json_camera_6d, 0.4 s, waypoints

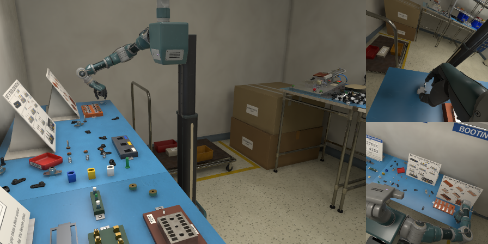R -589 -176 1989, -3 84 54, 100 -1 6, 20, tips 15 22 125, 16 71 126, 7 43 74, -10 40 66, -22 39 59. Base. Camera 1389, 1 -95 -30
{"arm": {"position": [-0.589, -0.176, 1.989], "rotation": [-0.056, -0.542, 0.839, 0.998, -0.006, 0.063], "gripper": 0.020, "thumb": [0.015, 0.022, 0.125], "index": [0.016, 0.071, 0.126], "middle": [0.007, 0.043, 0.074], "ring": [-0.010, 0.040, 0.066], "little": [-0.022, 0.039, 0.059]}, "base": [0.000, 0.000, 0.000]}

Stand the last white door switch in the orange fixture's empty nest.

{"arm": {"position": [-0.592, -0.176, 1.988], "rotation": [-0.361, -0.589, 0.723, 0.922, -0.109, 0.371], "gripper": 0.020, "thumb": [0.015, 0.022, 0.125], "index": [0.015, 0.071, 0.126], "middle": [0.007, 0.043, 0.074], "ring": [-0.010, 0.040, 0.065], "little": [-0.021, 0.039, 0.059]}, "base": [0.000, 0.000, 0.000]}
